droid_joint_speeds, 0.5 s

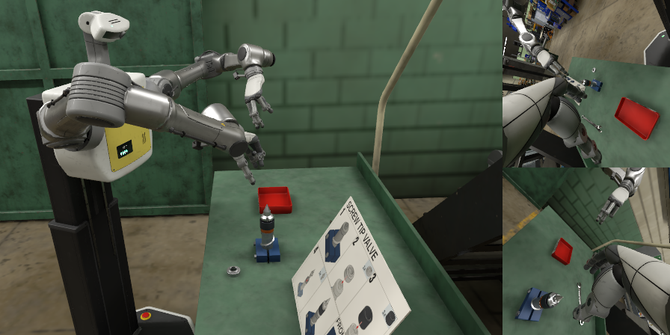R joints 107 58 -111 113 -49 15 121, 533 1 285, 33 14 -93, -11 99 11, 80, tips 11 3 134, 26 100 136, 6 100 135, -11 44 71. L joints 3 93 11 119 -65 65 110, 449 349 336, 44 12 -89, -3 99 12, 104, tips 9 10 133, 26 -112 135, 6 -113 135, -11 -44 71. Torso joints 802. Base. Camera 915 -1043 784, -32 86 -40, 94 34 -2

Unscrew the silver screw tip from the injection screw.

[-0.08, -0.36, -0.23, -0.34, 0.26, 0.02, 0.32, 0.45, 0.002, 0.016, 0.000, 0.000, -0.027, 0.001, 0.000, -0.021, 0.000, 0.000, 0.000, 0.000, 0.00, 0.00, 0.00, 0.00, 0.00, 0.00, 0.00, 0.00, 0.000, 0.000, 0.000, 0.000, 0.000, 0.000, 0.000, 0.000, 0.000, 0.000, 0.000, 0.000, 0.000, 0.000, 0.000, 0.000]
